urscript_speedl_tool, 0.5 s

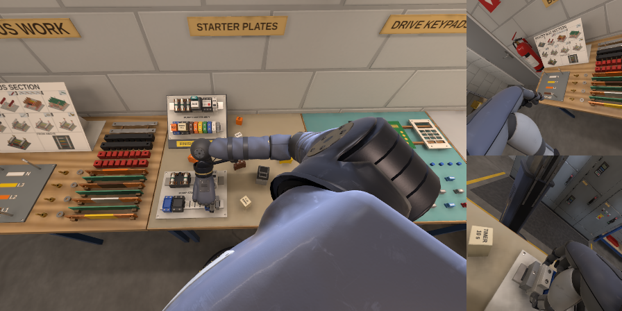R -79 684 232, 1 100 1, 2 1 -100, 30, tips 16 16 124, 15 77 125, 7 45 62, -10 43 56, -22 42 51. L -567 297 1, 0 100 0, 70 0 -72, 96, tips 15 12 123, 21 -106 124, 4 -106 125, -13 -107 122, -28 -104 102. Base. Head -44 57. Camera 728, 0 84 54, 100 0 0

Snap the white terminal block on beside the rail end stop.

speedl(in_tool([0.002, 0.001, 0.023, 0.00, 0.00, 0.00]), a=5) # right
rq_move(217) # right
set_thumb([0.004, 0.035, -0.014]) # right
set_index([0.004, -0.032, -0.014]) # right
set_middle([0.000, 0.000, 0.002]) # right
set_ring([0.000, 0.000, 0.000]) # right
set_little([-0.001, 0.000, 0.002]) # right
speedl(in_tool([0.000, 0.000, 0.000, 0.00, 0.00, 0.00]), a=5) # left
rq_move(0) # left
set_thumb([0.000, 0.000, 0.000]) # left
set_index([0.000, 0.000, 0.000]) # left
set_middle([0.000, 0.000, 0.000]) # left
set_ring([0.000, 0.000, 0.000]) # left
set_little([0.000, 0.000, 0.000]) # left
set_base([0.000, 0.000, 0.000])
set_head([0.00, 0.00])
